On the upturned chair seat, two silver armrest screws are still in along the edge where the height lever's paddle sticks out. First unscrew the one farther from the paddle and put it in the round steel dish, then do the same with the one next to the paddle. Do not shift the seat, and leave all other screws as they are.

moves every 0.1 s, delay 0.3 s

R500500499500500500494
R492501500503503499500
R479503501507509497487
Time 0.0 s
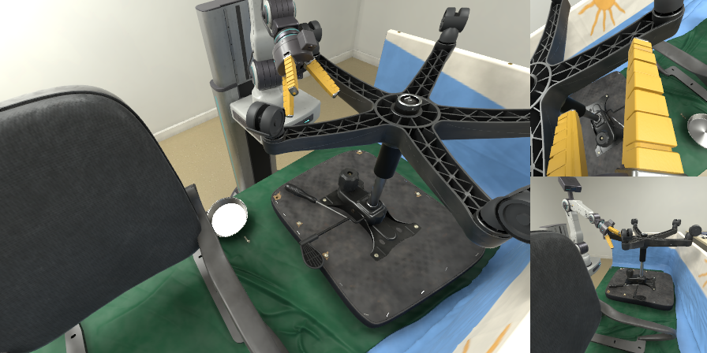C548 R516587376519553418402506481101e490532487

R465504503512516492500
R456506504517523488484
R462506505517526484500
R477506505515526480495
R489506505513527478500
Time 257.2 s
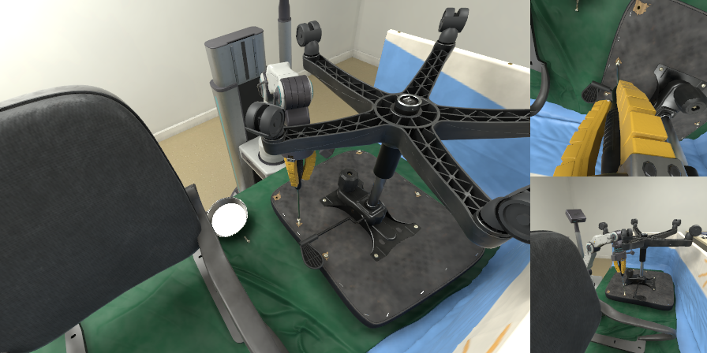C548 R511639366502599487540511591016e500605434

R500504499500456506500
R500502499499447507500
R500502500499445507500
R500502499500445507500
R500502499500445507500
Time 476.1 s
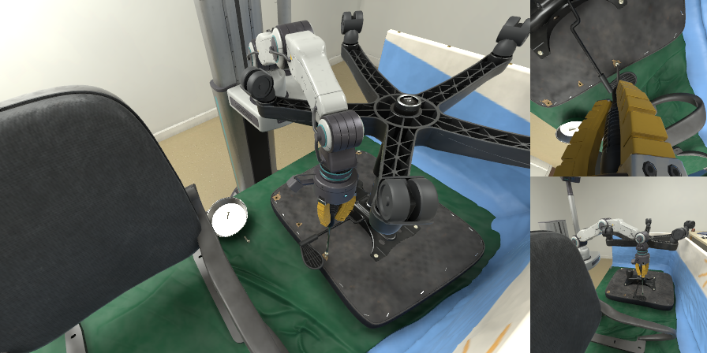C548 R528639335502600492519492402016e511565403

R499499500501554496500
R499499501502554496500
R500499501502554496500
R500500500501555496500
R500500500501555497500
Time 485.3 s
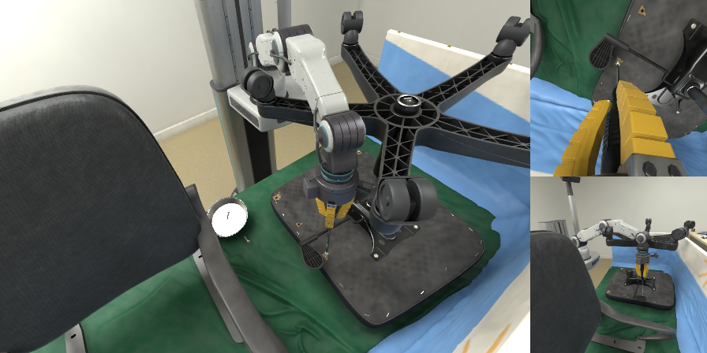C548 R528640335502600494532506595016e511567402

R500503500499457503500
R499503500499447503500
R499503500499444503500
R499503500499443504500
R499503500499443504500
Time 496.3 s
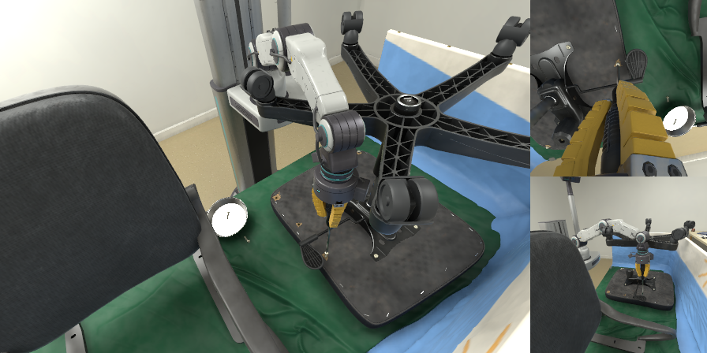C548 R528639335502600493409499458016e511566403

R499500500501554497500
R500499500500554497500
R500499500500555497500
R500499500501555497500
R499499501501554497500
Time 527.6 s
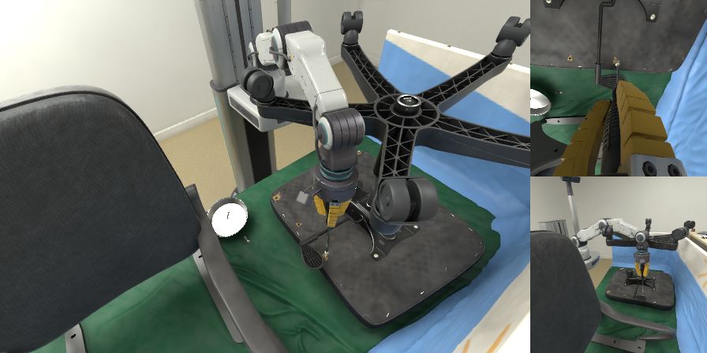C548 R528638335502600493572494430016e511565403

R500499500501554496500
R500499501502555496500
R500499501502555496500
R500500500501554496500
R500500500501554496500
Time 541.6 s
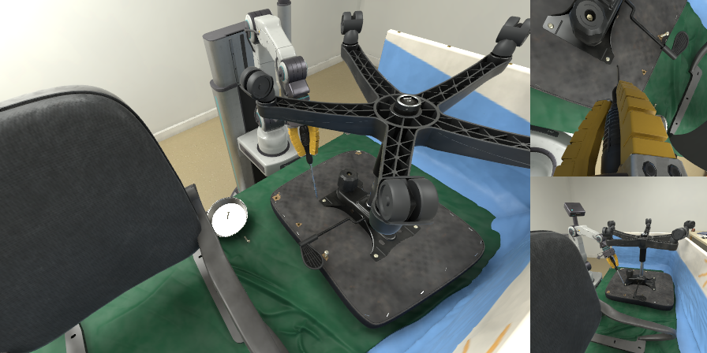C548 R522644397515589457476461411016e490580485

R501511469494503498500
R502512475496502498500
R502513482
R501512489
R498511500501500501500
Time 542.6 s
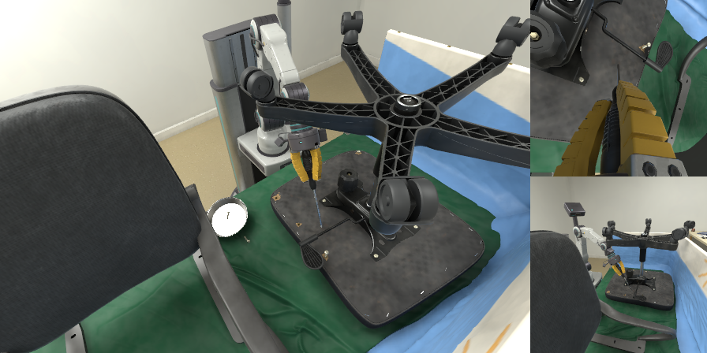C548 R522653379516583447469453417016e495580471

R495524516515500505500
R497522514514500505500
R497520513514500505500
R497520512513500505500
R497521511512499504500
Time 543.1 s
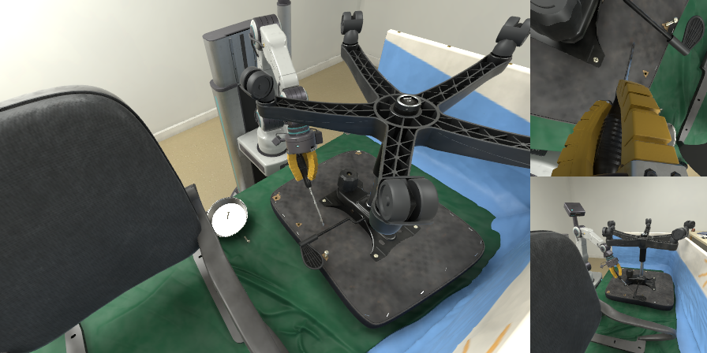C548 R519662388512591460471465411021e495580470

R498521511512499504500
R498520508511500504500
R498519507509500503500
R498517505507500502500
R498513504505499502500
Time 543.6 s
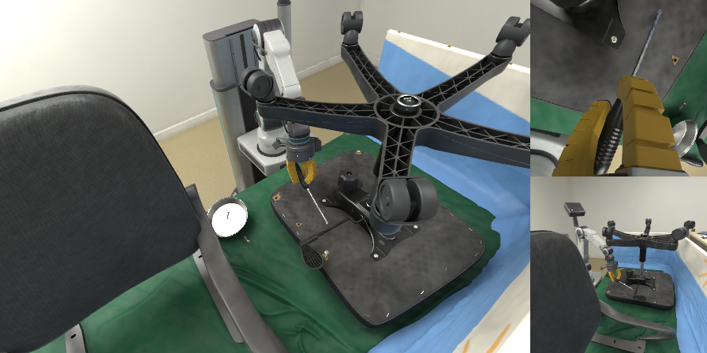C548 R518672394506598479473481406025e497581462

R499508502
R499504501
R499502500503500501500
hold
hold
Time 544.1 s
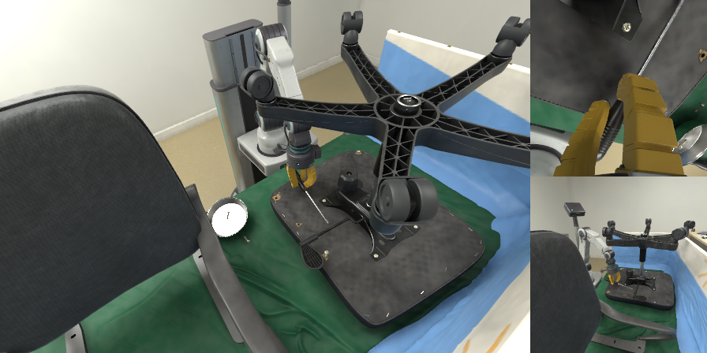C548 R517679396504599487473488404025e499582457

R499499497500497500500
R500497494497494500500
R501497490496490500500
R501499486496486501500
R501501484497484502500
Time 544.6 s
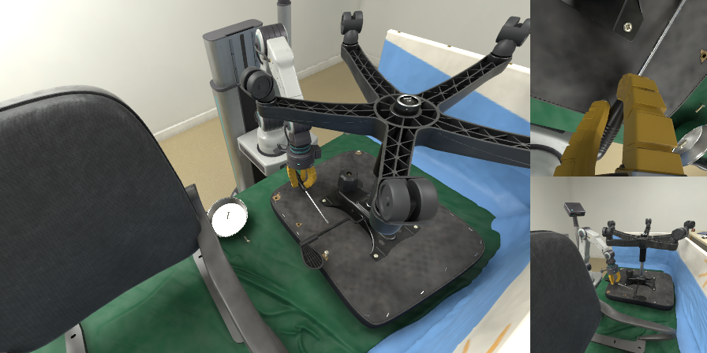C548 R517679396504599487474488404025e499582457

R501502484498485503500
R501505486501488503500
R501508488505492503500
R501512493507496503500
R499514497507499502500
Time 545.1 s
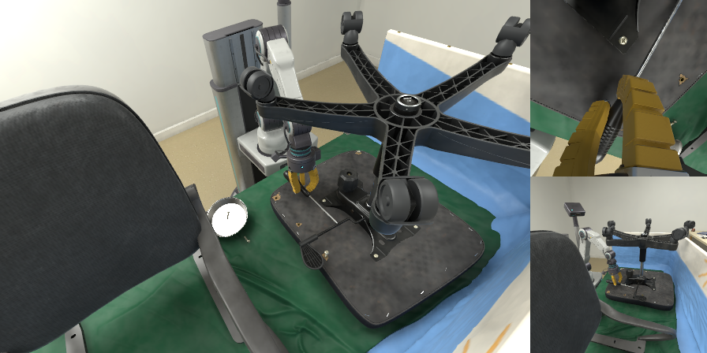C548 R518678389505598481499481402025e499583455

R497513500506500502500
R497511499505500502518
hold
R497504499503501501500
R497504499503501501500
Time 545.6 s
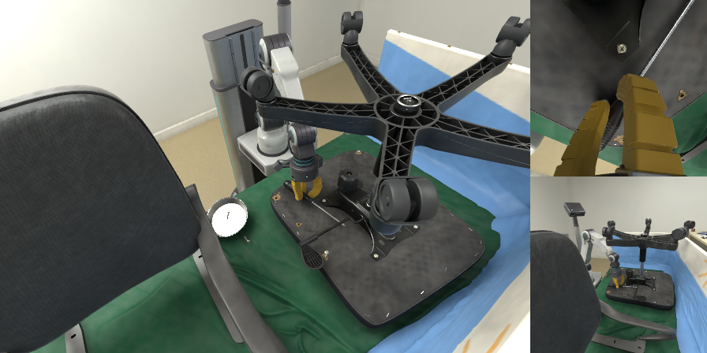C548 R519683386504599488507487401025e501586447

hold
hold
hold
hold
hold
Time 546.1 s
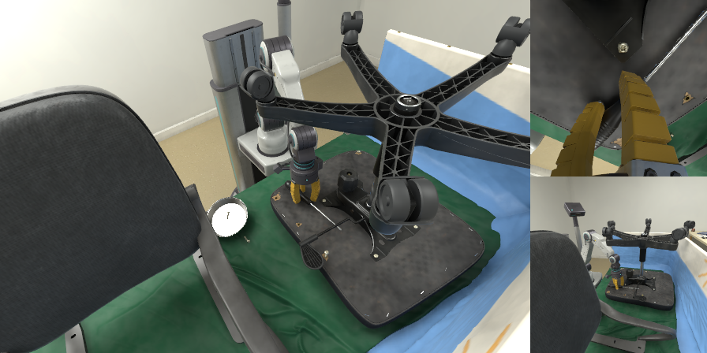C548 R518685386503599490507490401046e502587445

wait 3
R499500500
hold
hold
R500500500
hold
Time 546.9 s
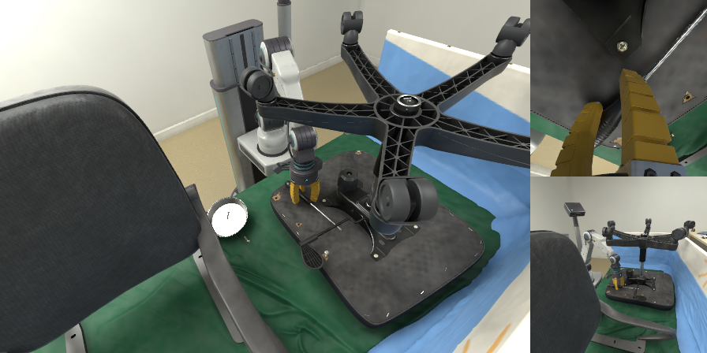C548 R518685386502600491506491401047e502587445

R500495500
R500484500
R501477495497503499496
R504475488492508496500
R506476481488512494500
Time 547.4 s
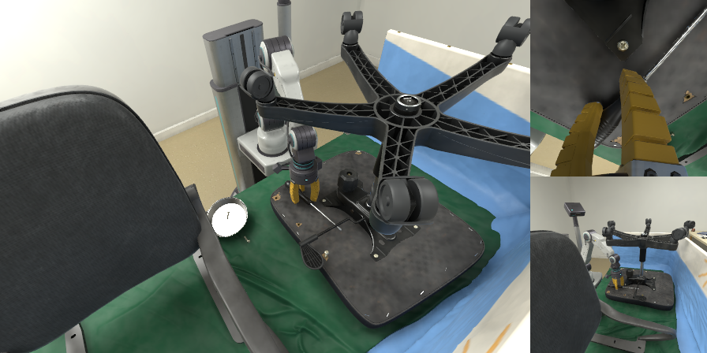C548 R518684386502600491506491401047e502587445

R508476474486515492500
R509480467487517491488
R511487459490519490500
R513493453493520490487
R513496451494521489500
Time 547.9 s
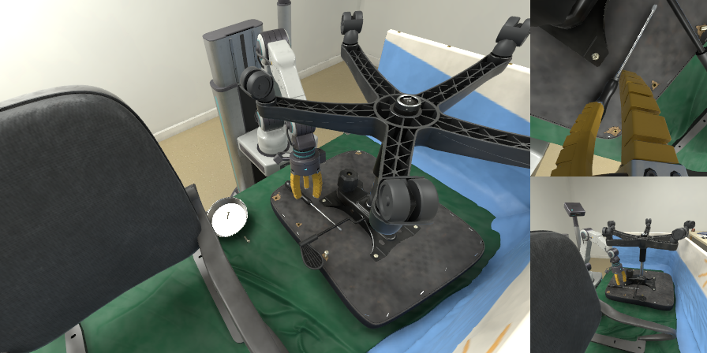C548 R520671379507596474489475404045e500584452

R514499451495521489493
R516503452497520489500
R517507453499520489495
R518510454500520488500
R513510462504519491497
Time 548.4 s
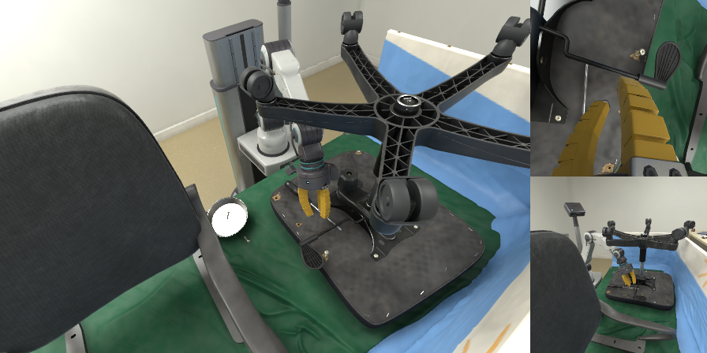C548 R526666354511590458449469420025e503589440

R505508474511516496500
R497506487515512500500
R492504497516508502500
R491502501514505503500
R493501502511503503500
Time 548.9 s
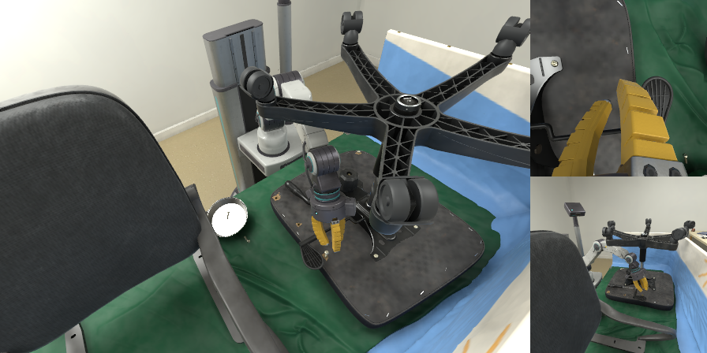C548 R532671332511591460420484442021e508605420

R495501502507502502500
R497500502
hold
R500499500500500500500
R500500500
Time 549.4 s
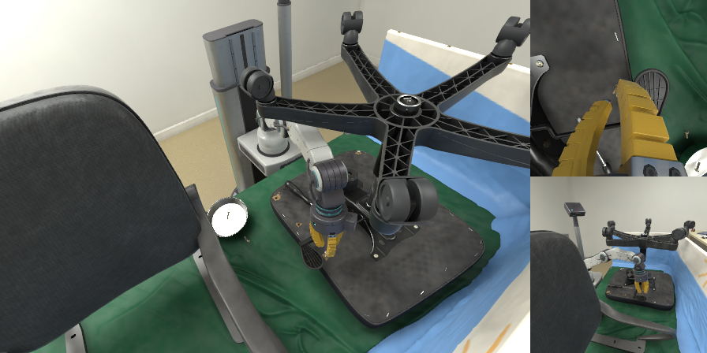C548 R528672332505598481415494448021e510621408

hold
hold
R500504500501499500500
R501508500501498501500
R501511499502498501500
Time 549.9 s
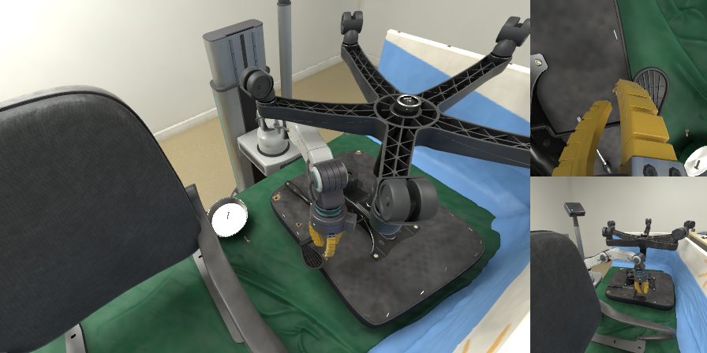C548 R528672332504598482415494448021e510621407

R501511500502498501500
R500513500502498501500
R500511500502499501500
R500510500
R500509500501500500500
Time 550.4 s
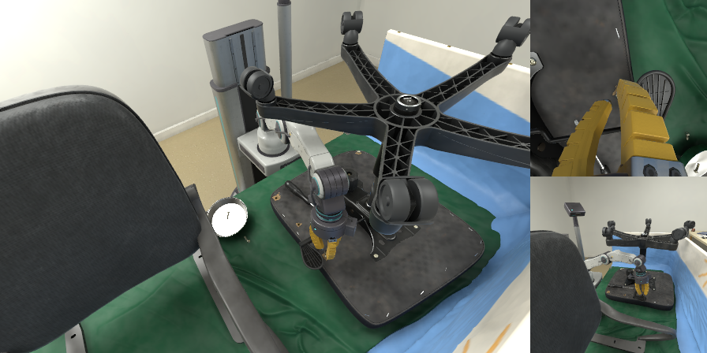C548 R529676332504599485416495445021e510624405

R499506500
R499505500501500500500
hold
hold
hold
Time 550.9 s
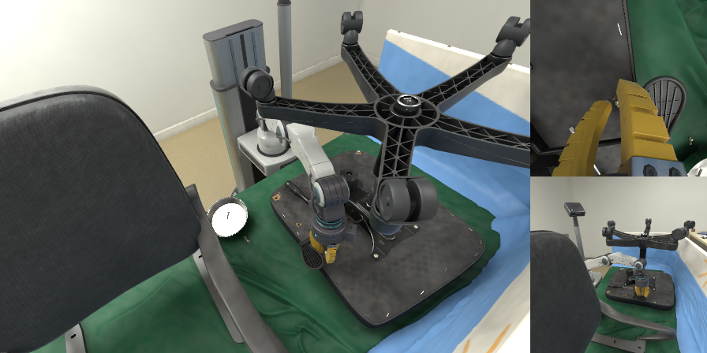C548 R529681332503599487417496444021e511627404

R500499500500500500479
hold
hold
hold
hold
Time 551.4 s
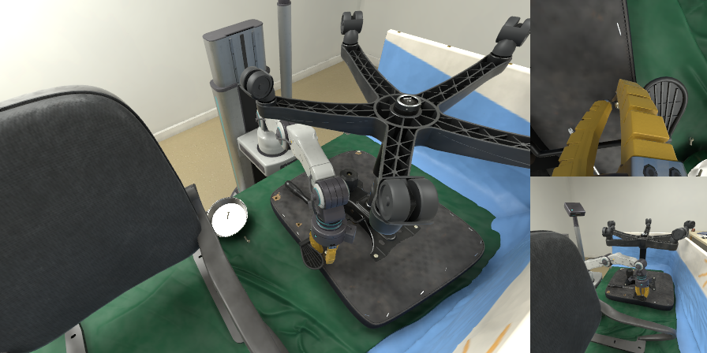C548 R529682332503599488417496444021e511628404

hold
hold
hold
R500498501
R500496500
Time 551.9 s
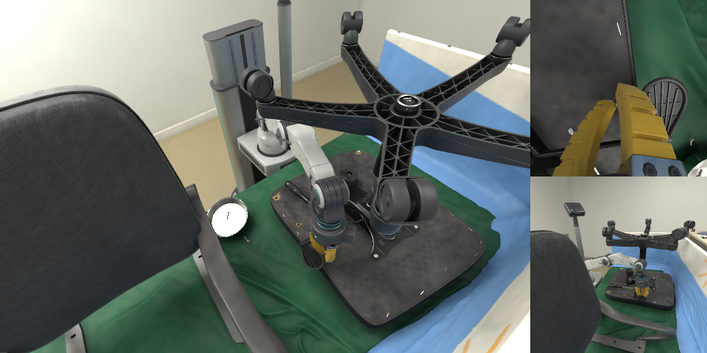C548 R528682332503599488417496444006e511628403

R500493500499500500500
R499490500498500499500
R499486501497500499500
R499484500497500499500
R500483500497500499500
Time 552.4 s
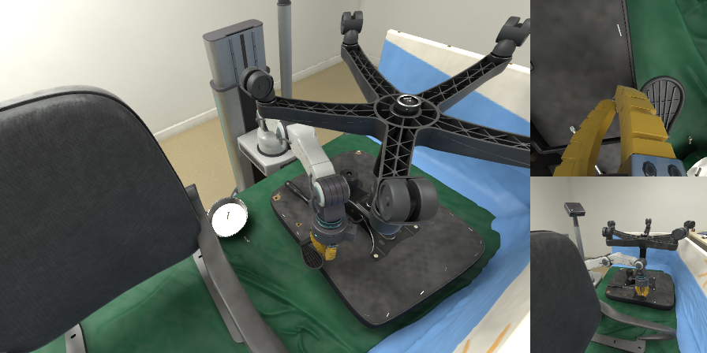C548 R529680332503599487417495444004e511628404

R500484500
R500488500498500500500
R500495500499500500500
hold
hold
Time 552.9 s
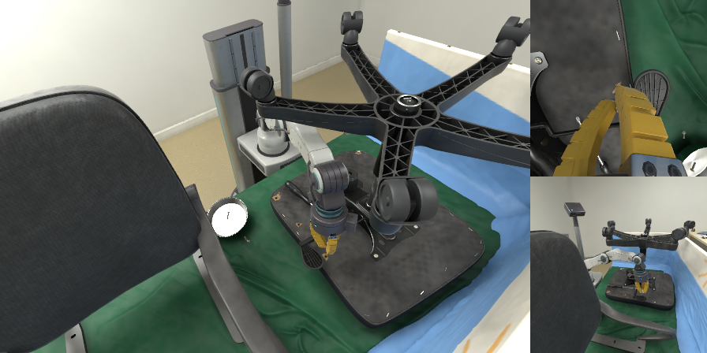C548 R529672332504598482417494445004e510623406

R494497498499501500500
R487494495497502499500
R474494495495503499500
R462497497494504499500
R453499501493505500500
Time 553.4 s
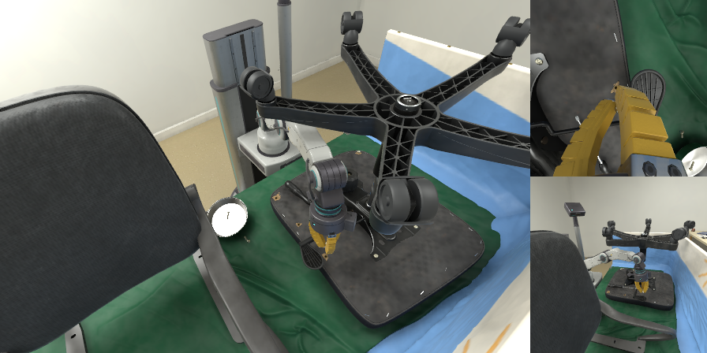C548 R527670331505598481416493446004e510621407

R448501505494506500500
R447502512495506500500
R449503519496505501500
R452504526497505501500
R454505530499506501500
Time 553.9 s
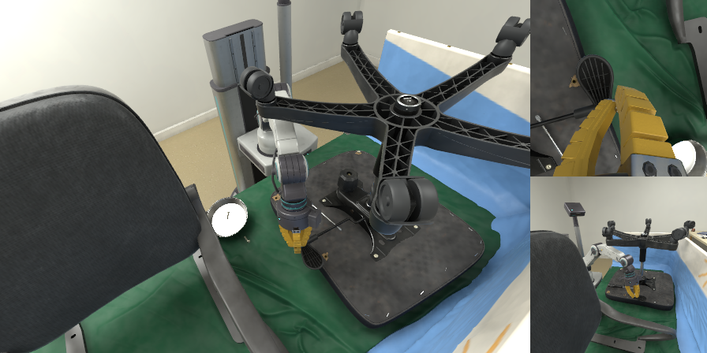C548 R505670333503595470412488455004e499607416

R455504533500506501500
R456504534500506502500
R457505534500506502500
R457506534500507502500
R458509534501507502500
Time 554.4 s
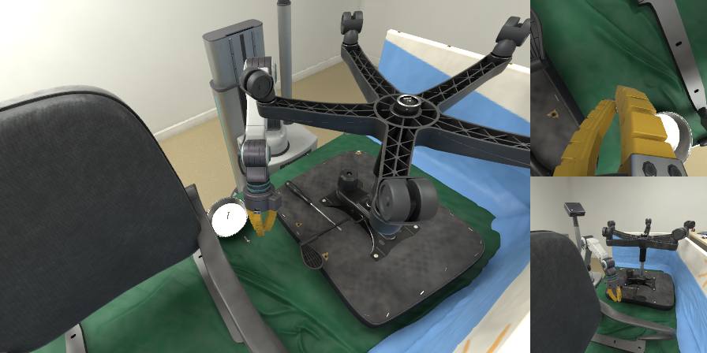C548 R481672349497594465408484465004e489594431

R461513534502506501500
R468517531503505501500
R476519527503504501500
R484518520503502500500
R489514514503501500500
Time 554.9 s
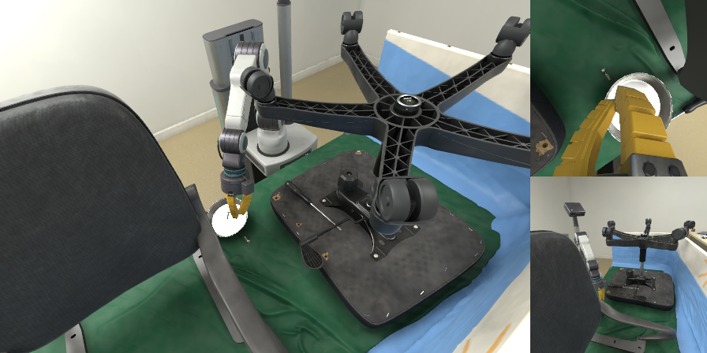C548 R461677368491594467405482475004e483587443

R494507507
R498502502
hold
hold
hold
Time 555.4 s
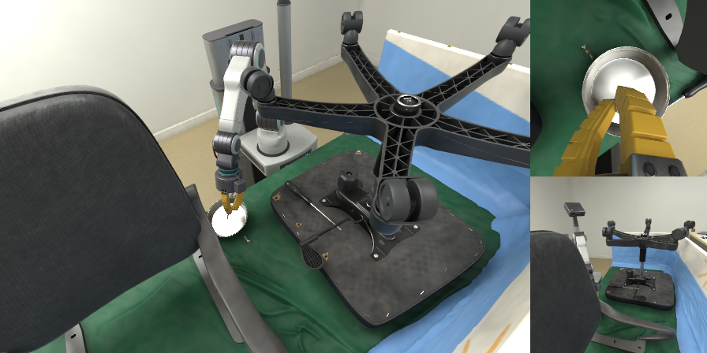C548 R455684376489595471404482477004e480587445

hold
R501501500
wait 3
R501505498
R500511497
R500516496
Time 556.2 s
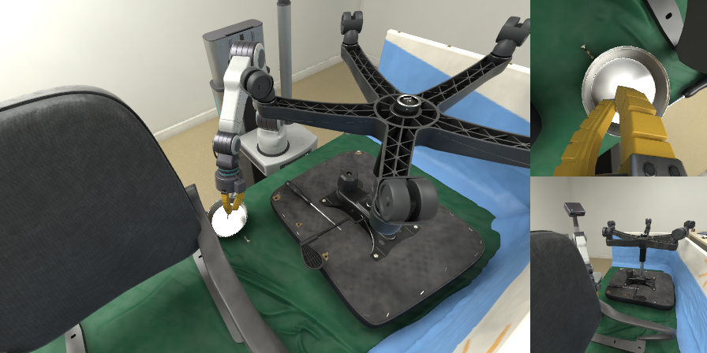C548 R455684376489595471404482477004e480587445

R500518496
R500516497
R500513498
R500509498
R500507498500500500514
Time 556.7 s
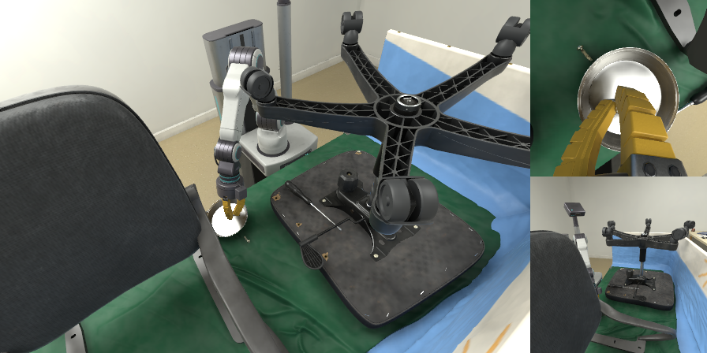C548 R455691375490595471404483477004e479590440

hold
hold
hold
hold
hold
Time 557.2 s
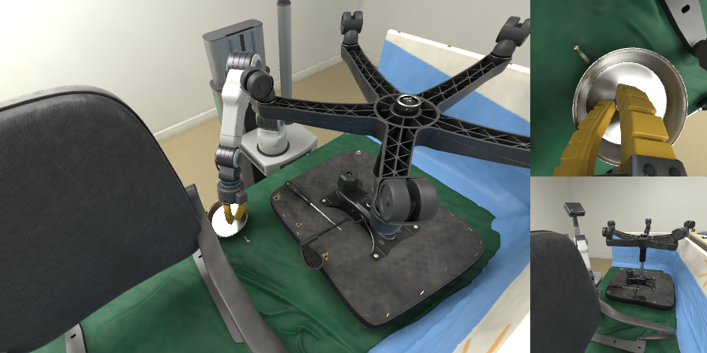C548 R455695374490595471404483477009e478591437

hold
hold
hold
hold
R501490502
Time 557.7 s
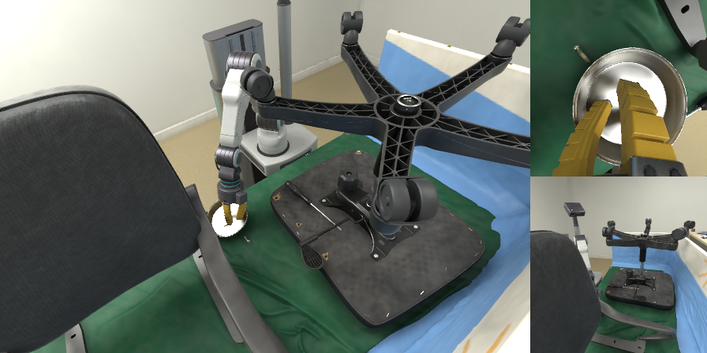C548 R455695374490595471404483477022e478591437

R502479504500500500506
R503466508
R505459512499500500520
R507458519
R508462525499500500522
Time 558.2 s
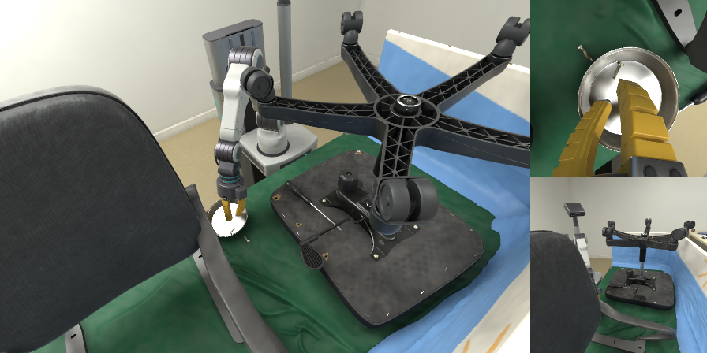C548 R455689375490595471404483477022e479589440

R508467525499500501500
R507472523499500501511
R506479518
R505485513500500500500
R503493506
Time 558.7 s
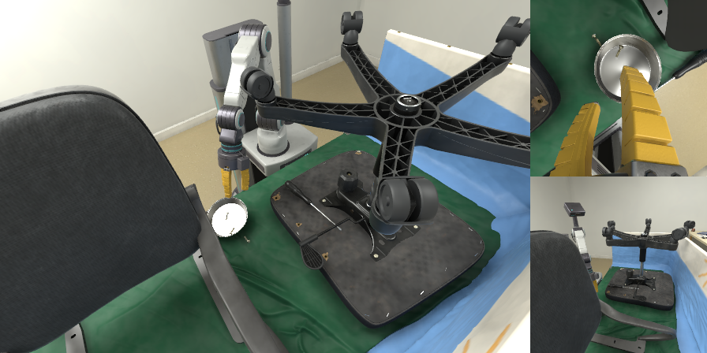C548 R460668387489594468404481478058e486581460

R501498501
R500500499
hold
hold
hold
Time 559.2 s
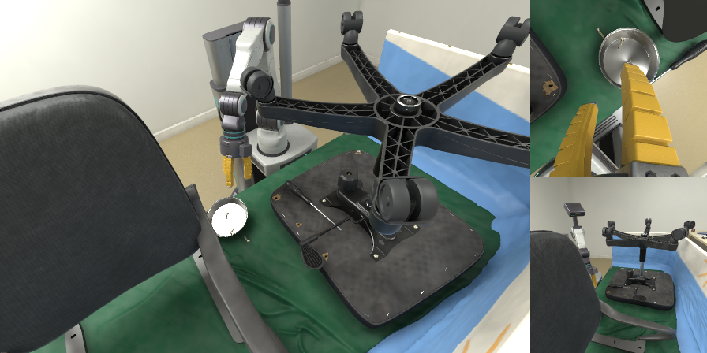C548 R461662392488594468404481478061e489580469

hold
hold
hold
hold
hold
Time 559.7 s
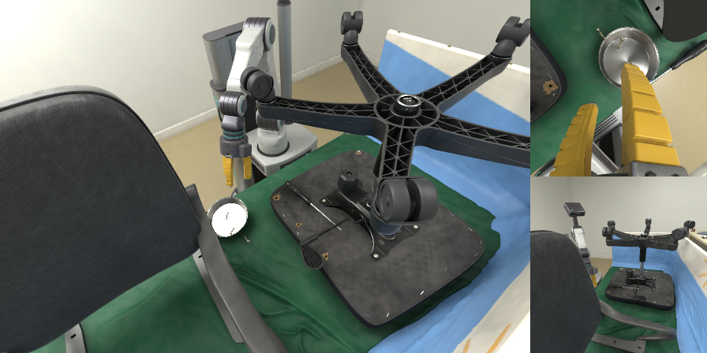C548 R461662392489594468404481478061e489580469

hold
hold
hold
hold
hold
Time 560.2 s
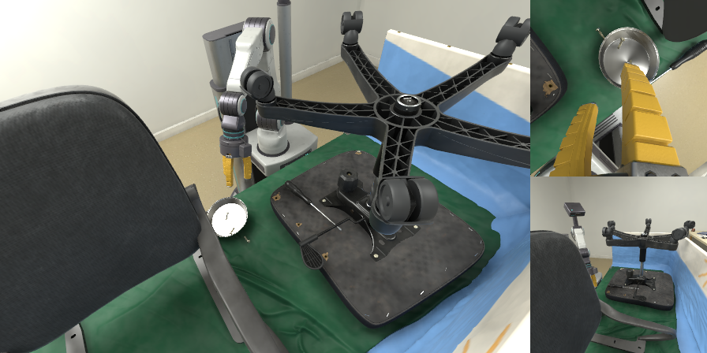C548 R461662392489594468404481478061e489580469

done
